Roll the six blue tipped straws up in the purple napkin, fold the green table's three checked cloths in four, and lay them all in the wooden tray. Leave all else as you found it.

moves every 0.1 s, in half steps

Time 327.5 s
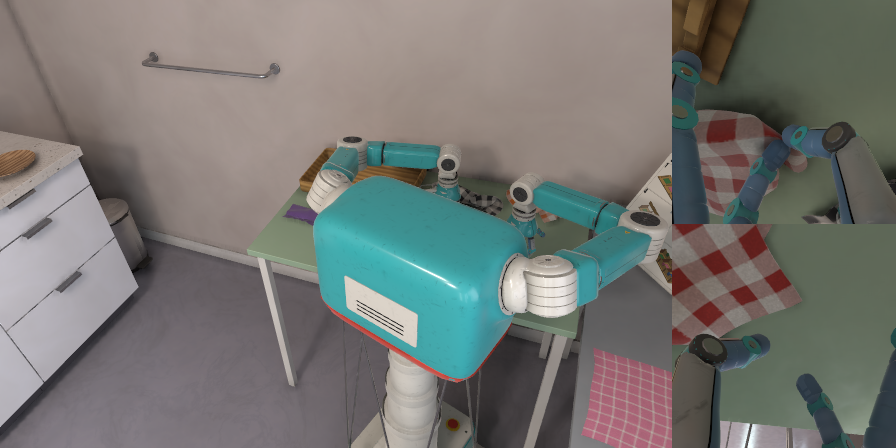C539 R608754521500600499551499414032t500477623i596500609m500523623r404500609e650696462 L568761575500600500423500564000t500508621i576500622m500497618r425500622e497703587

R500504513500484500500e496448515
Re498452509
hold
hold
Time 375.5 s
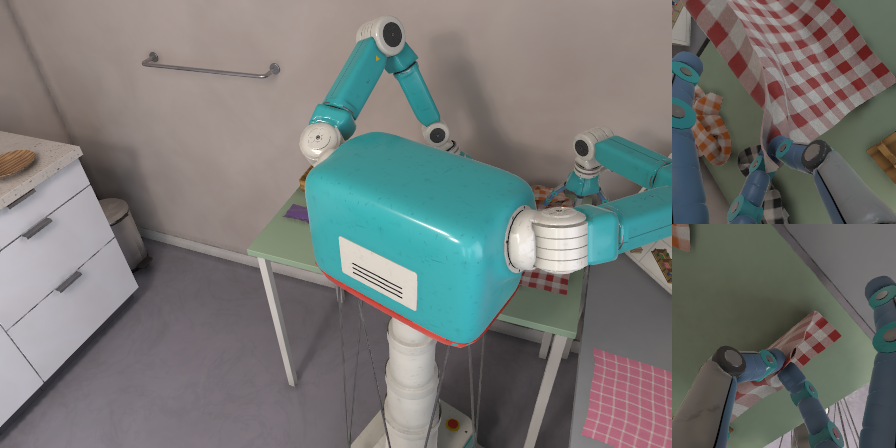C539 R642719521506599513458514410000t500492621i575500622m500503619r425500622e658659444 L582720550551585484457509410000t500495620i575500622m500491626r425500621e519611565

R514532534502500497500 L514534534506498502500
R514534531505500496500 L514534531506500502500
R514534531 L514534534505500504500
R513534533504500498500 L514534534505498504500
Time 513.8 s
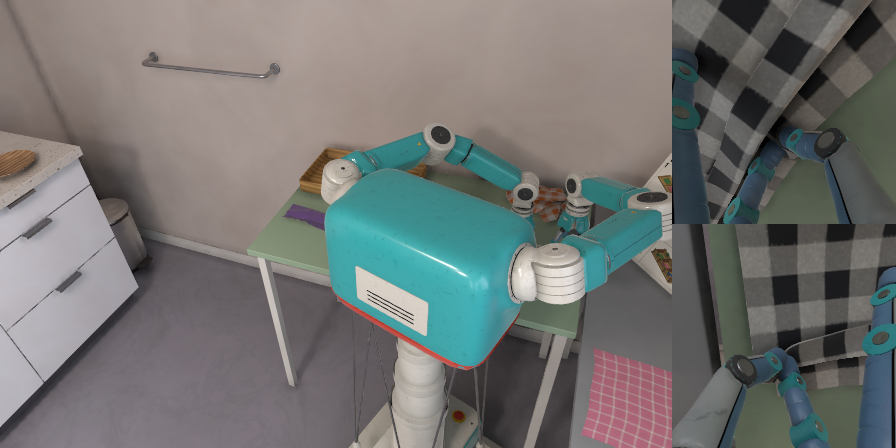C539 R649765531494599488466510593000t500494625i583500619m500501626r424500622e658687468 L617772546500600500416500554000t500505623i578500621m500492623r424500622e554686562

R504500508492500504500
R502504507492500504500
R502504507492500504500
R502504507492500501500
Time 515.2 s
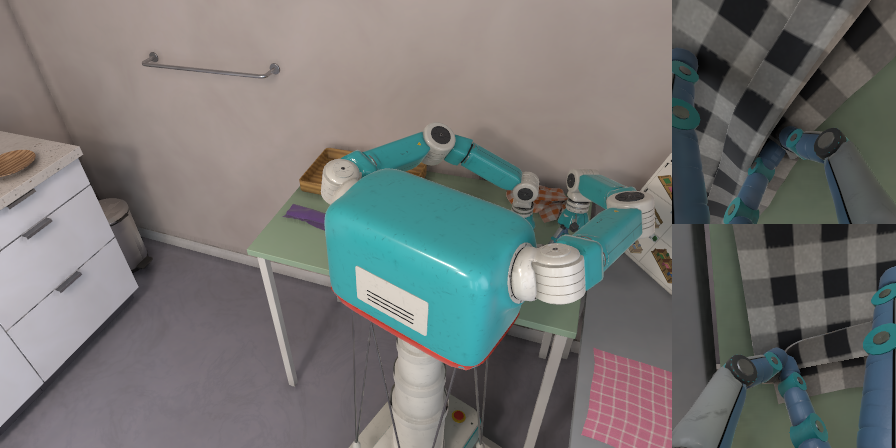C539 R650767533489597477465518592000t500494624i584500618m500501626r424500622e651693477 L617771546500600500416500554000t500505623i578500621m500492623r424500622e554686562

Rt500483500i508500494m500511496r486500492
Rt500483499i513500490m500525497r489500493
Rt500484500m500528498r492500494
Rt500494500m500518501
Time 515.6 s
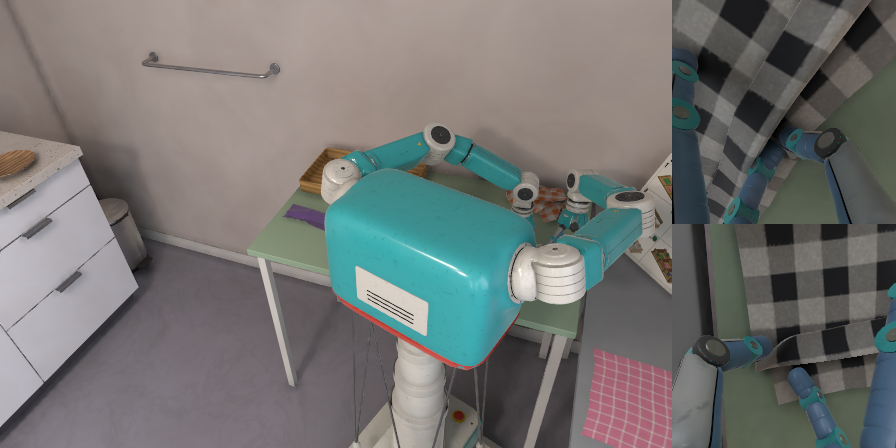C539 R650767533489597477465518592028t500477623i593500612m500518622r409500613e651693477 L617771546500600500416500554000t500505623i578500621m500492623r424500622e554686562

Rt500499500i503500497m500505501
Rt500502500i502500498r497500497
hold
Rr498500498
Rm500499500r497500497
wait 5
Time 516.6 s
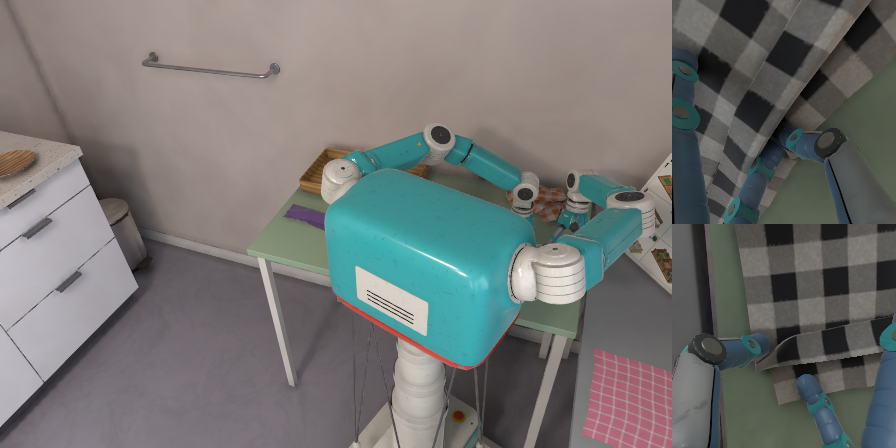C539 R650767533489597477465518592033t500477623i595500610m500523623r406500611e651693477 L617771546500600500416500554000t500505623i578500621m500492623r424500622e554686562

hold
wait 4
R502492501504500498500
R505488504507500498500
R508482506508500496500
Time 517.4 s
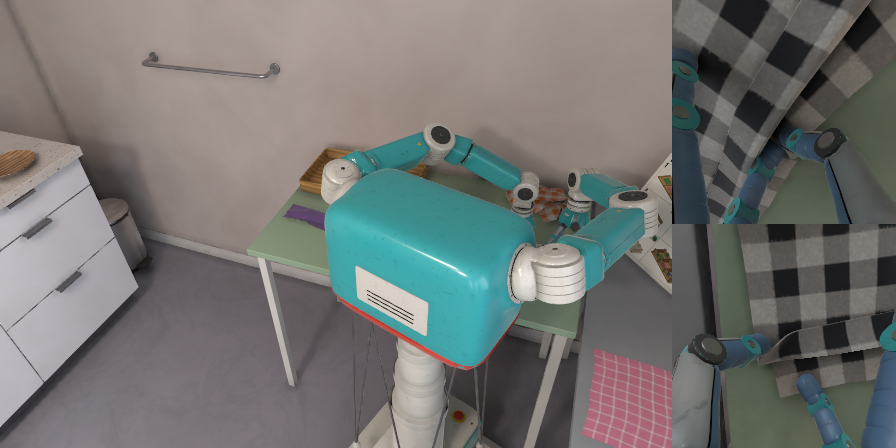C539 R651766534490597480465516592033t500477623i595500610m500523623r406500611e652692476 L617772546500600500416500554000t500505623i578500621m500492623r424500622e554686562

R507478508512498494500
R502474501515496494500
R495472491514496495500
R487472477512494494500e527464462
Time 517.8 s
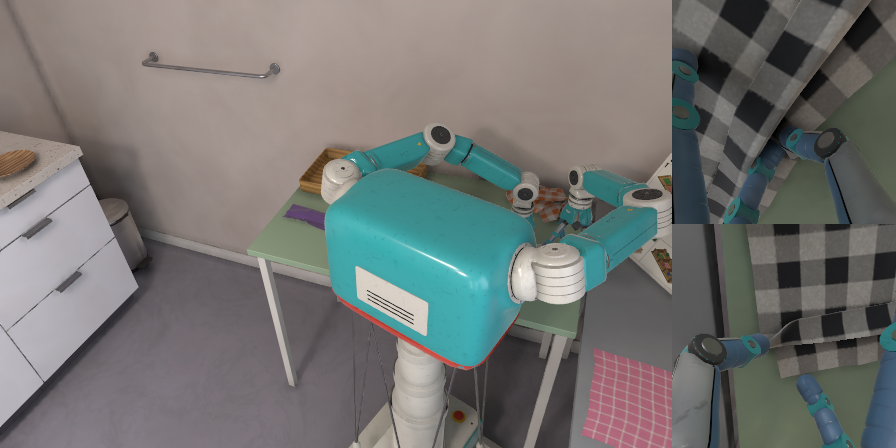C539 R651761534494599488464509593033t500477623i595500610m500523623r406500611e656687471 L617771546500600500416500554000t500505623i578500621m500492623r424500622e554686562

R479472468512490494500
R475472463511490496500
R472472461510490497500
R469476466508490499500
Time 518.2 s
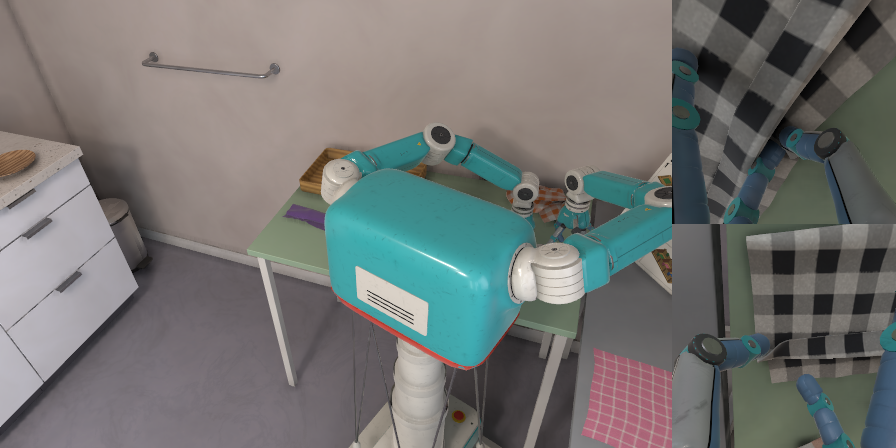C539 R645755526499600498456502590033t500477623i595500610m500523623r406500611e662680461 L617771546500600500416500554000t500505623i578500621m500493623r424500622e554686562

R464482467507488498500
R460490469504488498500
R458494473500490500500
R454496474499488502500
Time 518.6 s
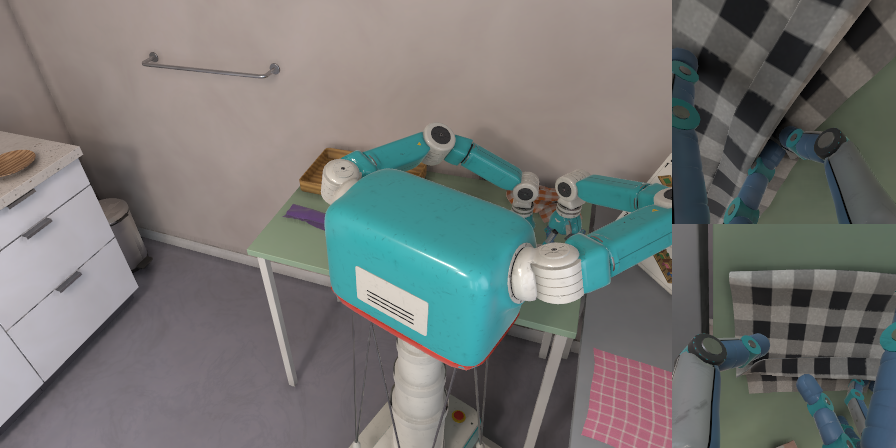C539 R636753520500600500449500586033t500477623i595500610m500523623r406500611e663677457 L617772546500600500416500554000t500505623i578500621m500492623r424500622e554686562

R454498474500488500500e498492503
R454498474500488500500e498492503
R453498476500488500500e499492502
R454498477499490502500
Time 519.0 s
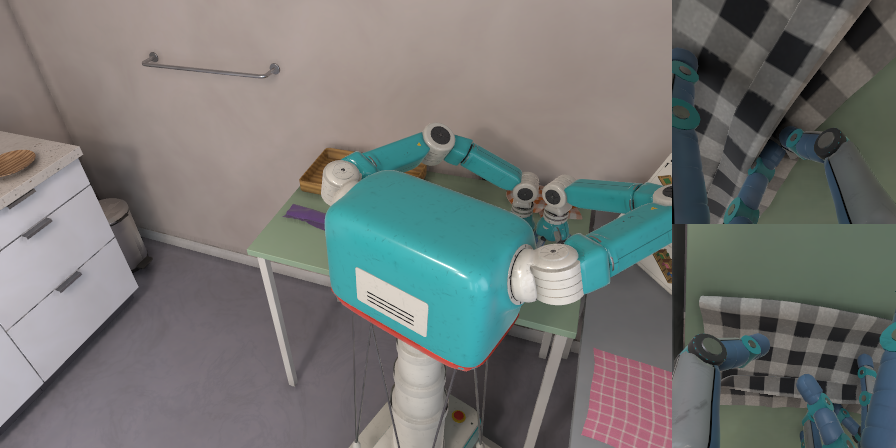C539 R627754515501600500442500581033t500477623i595500610m500523623r406500611e663676457 L617772546500600500416500554000t500505623i578500621m500492623r424500622e554686562

R455498480499490502500 L498504499
R455504490500490500500
R453508499500492500500
R453512509500492500500
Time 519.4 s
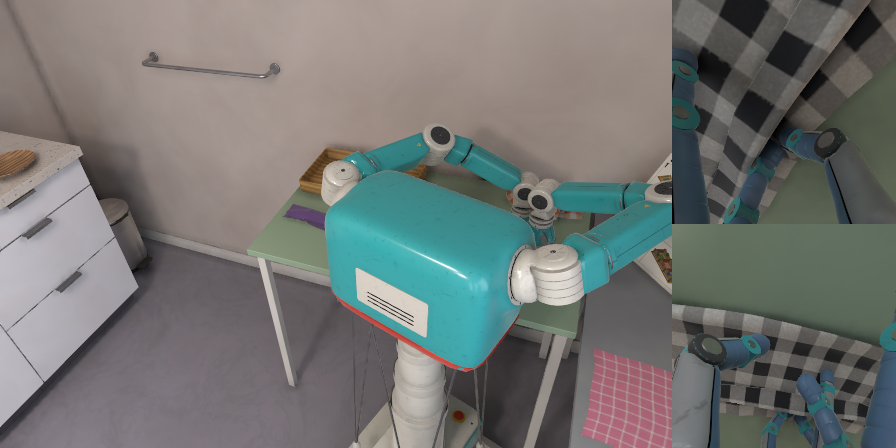C539 R616755513500600500436500577033t500477623i595500610m500523623r406500611e661676461 L617772546500600500416500554000t500505623i578500621m500492623r424500622e554686562

R455514513500492500500
R458514515500494500500
R463512515500496500500
R471510511
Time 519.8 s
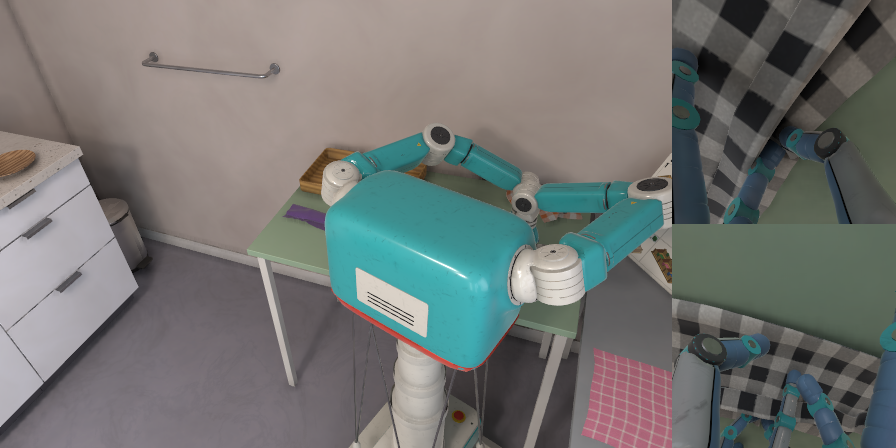C539 R607758517501600500432501574033t500477623i595500610m500523623r406500611e657680469 L617772546500600500416500554000t500505623i578500621m500492623r424500622e554686562

R479506507502498501500
hold
R497498500
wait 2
R503502500
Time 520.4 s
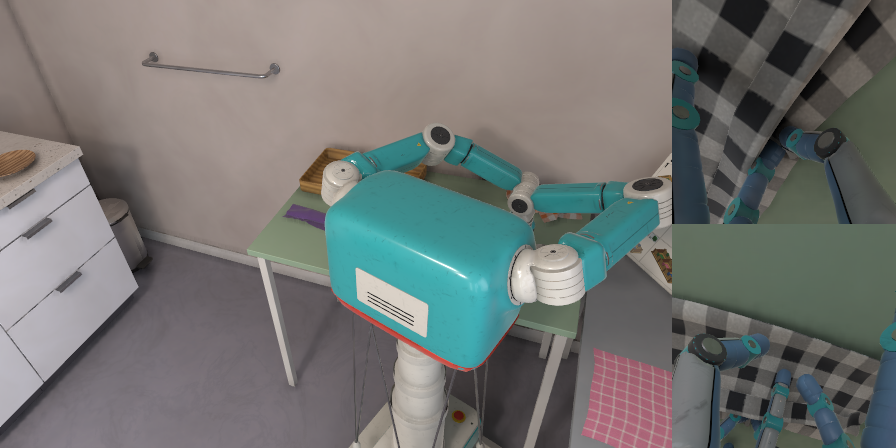C539 R605759518500600500432500573033t500477623i595500610m500523623r406500611e656681471 L617772546500600500416500554000t500505623i578500621m500493623r424500622e554686562

R504506501501500498500
R507508501502500497500
R509512502504500495500
R512516501504502495500
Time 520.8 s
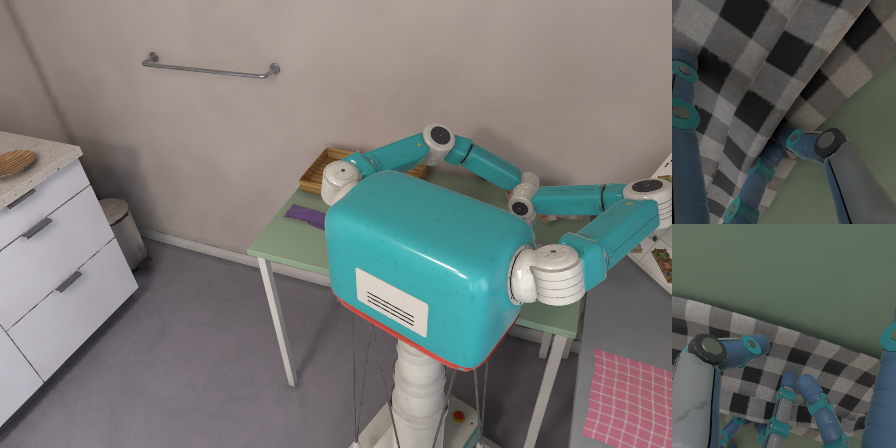C539 R607761518502600502432500573033t500477623i595500610m500523623r406500611e656682471 L617772546500600500416500554000t500505623i578500621m500493623r424500622e554686562

R513518503504502495500
R510518503504502495500
R507518501
R503518500
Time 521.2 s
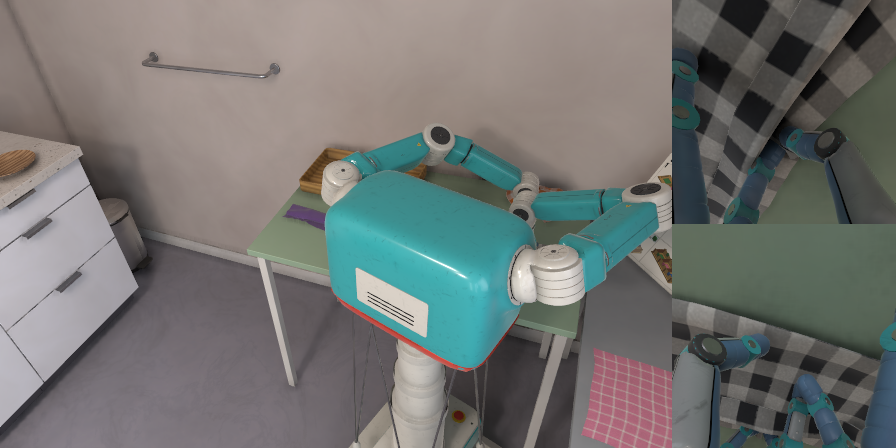C539 R609766519505600504433500574033t500477623i595500610m500523623r406500611e656684471 L617772546500600500416500554000t500505623i578500621m500493623r424500622e554686562

R500516500
R498512499
R498508499
R500504500
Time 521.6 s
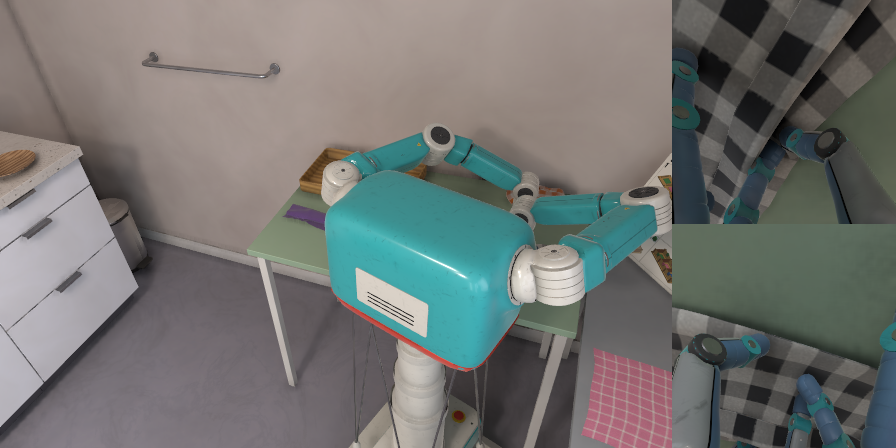C539 R609769519505600504433500574033t500477623i595500610m500523623r406500611e656686472 L617772546500600500416500554000t500505623i578500621m500493623r424500622e554686562

hold
hold
hold
R500498500
R500500503
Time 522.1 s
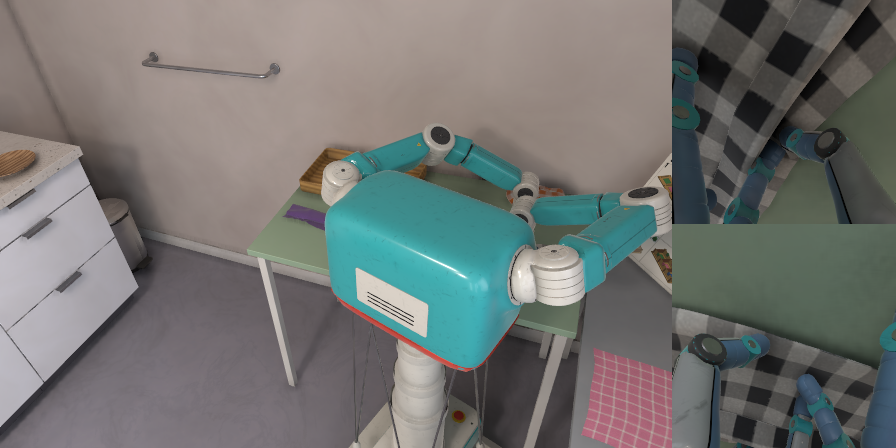C539 R609770519505600504433500574033t500477623i595500610m500523623r406500611e656687472 L617772546500600500416500554000t500505623i578500621m500493623r424500622e554686562

R502504504
R502504501
R500504500
R498504499
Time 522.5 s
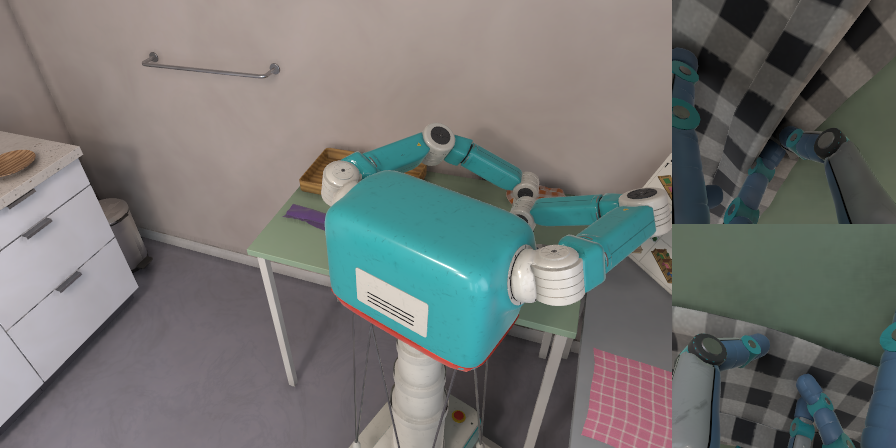C539 R610771519505600504433500574032t500477623i595500610m500523623r406500611e656688472 L617771546500600500416500554000t500505623i578500621m500493623r424500622e554686562

R501504498
hold
Rr497500498
Rt500504499i501500499m500495499r498500498
Rt500507497i498500502m500490496r501500501
Rt500508497i495500504m500488496r505500504
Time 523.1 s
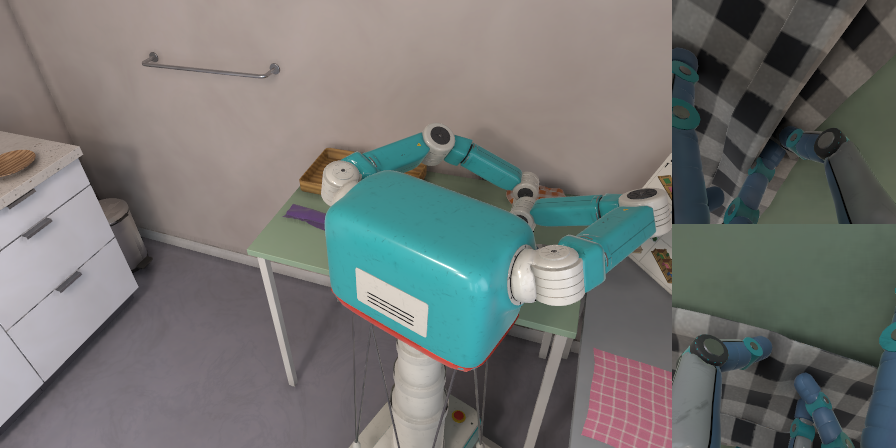C539 R610771519505600504433500574024t500481622i594500611m500518621r405500610e656688472 L617772546500600500416500554000t500505623i578500621m500493623r424500622e554686562

Rt500504499i494500505m500494498
Rt500500501i495500504m500500501r505500504
Rm500503502r505500504
R498500499t500506498i500500499m500492497r503500502
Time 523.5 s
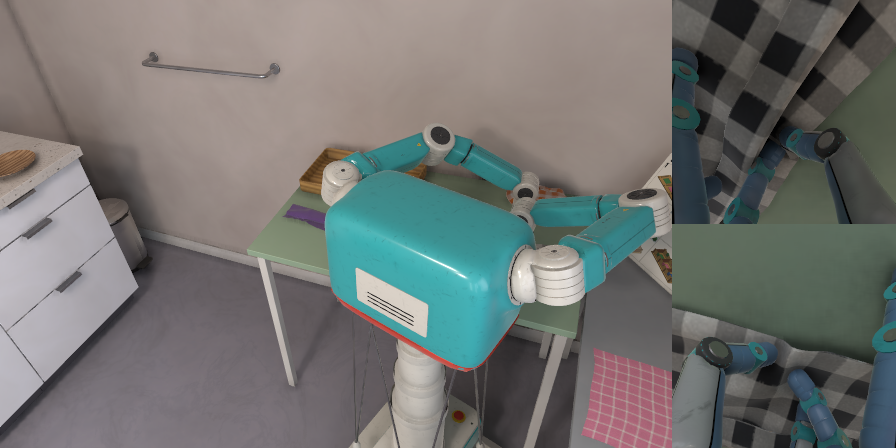C539 R610771519505600504433500574016t500484621i588500615m500514620r411500614e656688472 L617772546500600500416500554000t500505623i578500621m500493623r424500622e554686562

R498502499t500517490i501500499m500477484r501500501
Rt500526481i500500499m500466470
R500500500t500521484i499500500m500473475r500500499
R500500500t500520485i499500501m500474477r501500501
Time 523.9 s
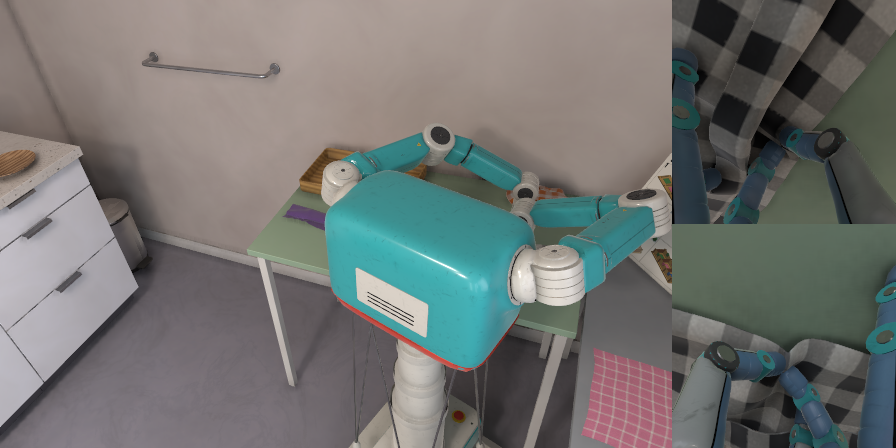C539 R610772519505600504433500574000t500492617i586500617m500504615r413500616e655688472 L617771546500600500416500554000t500505623i578500621m500493623r424500622e554686562

R500502500m500474476r502500501
Rt500522483i499500501m500473475r505500503
Rt500523482m500472474r504500502
Rt500524482m500471474r504500502
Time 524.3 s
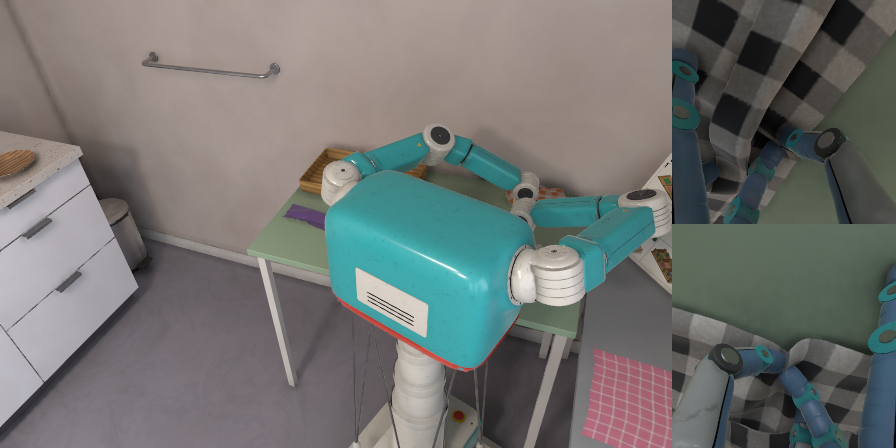C539 R610772519505600504433500574000t500492619i586500617m500504616r418500619e655688472 L617771546500600500416500554000t500505623i578500621m500493623r424500622e554686562

Rt500524481m500471473r504500502
Rt500525480m500470471r504500502
Rm500470471r504500502
hold
R501504498t500525479r503500501
R501502498
Rm500469470
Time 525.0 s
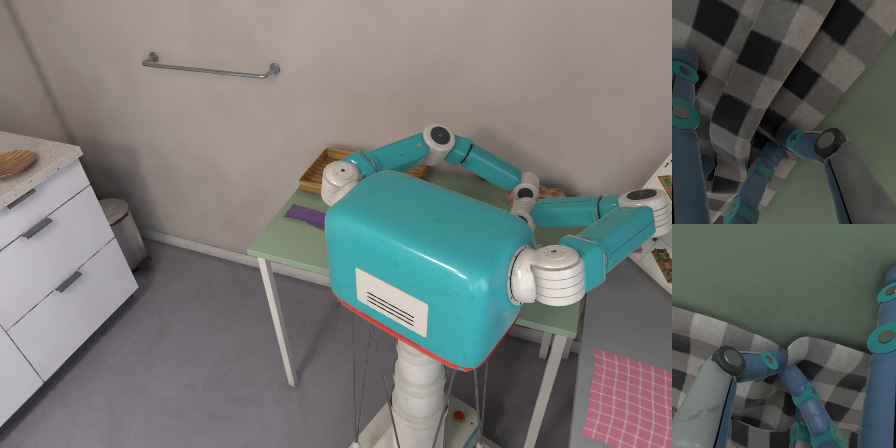C539 R610771519505600504433500574000t500493620i586500617m500504618r424500622e656688472 L617772546500600500416500554000t500505623i578500621m500493623r424500622e554686562

R500504500m500469469
hold
hold
R500502500
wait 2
R501496498 L498498499
R500488497502500501500 L497490498
R497478498t500525478 L497480498
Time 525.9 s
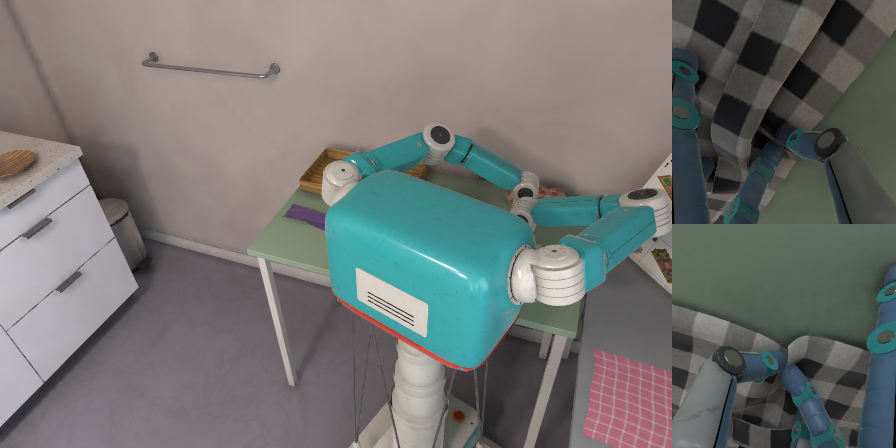C539 R610770519505600504433500574000t500493620i585500617m500504618r425500622e656688471 L617771545500600500416500554000t500505623i578500621m500493623r424500622e554686562

R495468496500500503500 L496468499
R495462496500500503500 L496462499
R497460498502500504500 L494460498500498500500
R494460495500496503500 L488460499500496500500
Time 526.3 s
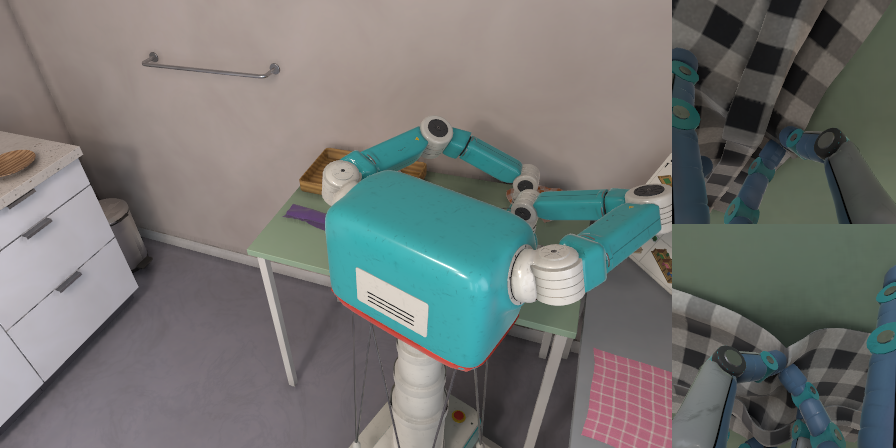C539 R609763519502600505433498574000t500493620i585500617m500504618r425500622e657683470 L616764545500600500416500554000t500505623i578500621m500493623r424500622e552681564

R489462494500494503500 L484464498500494500500
R486464495500492500500 L480464497500492500500
R488466493500490500500 L479466494500490500500e487466510
R486466492500490500500 L478466496500490500500e485462509
